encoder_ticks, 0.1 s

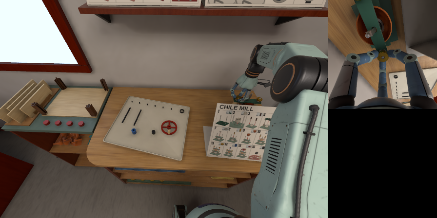R joints 17 43 65 0 67 -146, 593 -184 172, -1 -2 -100, -64 77 -1, 20, tips 0 -19 146, 18 11 147, -13 9 146. Torso joints 304. Base. Camera 46 214 701, 63 3 -77, 5 -100 0
2237,2532,2790,2049,2809,387,20,0,-19,146,18,11,147,-13,9,146,304,0,0,2048

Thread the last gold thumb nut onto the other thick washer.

2237,2533,2791,2048,2803,723,5,0,-8,141,-2,2,137,3,4,138,304,0,0,2048
